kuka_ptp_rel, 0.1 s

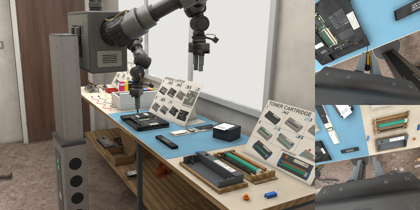R joints 128 40 -124 123 -69 20 -12, 449 -291 1241, 0 0 -100, -1 -100 0, 30. L joints 79 23 -120 122 -65 -26 -33, 349 178 956, 0 0 -100, -64 -77 0, 14. Torso joints 931. Base. Camera -498 -1609 1457, 47 85 -24, 88 -48 0

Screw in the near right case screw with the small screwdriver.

R: PTP_REL {A1 0.00, A2 0.04, A3 -0.03, A4 -0.03, A5 0.00, A6 0.00, A7 -0.08}
L: PTP_REL {A1 -0.42, A2 0.12, A3 0.71, A4 -0.12, A5 -0.67, A6 0.01, A7 12.44}
L: GRIP(0.0)
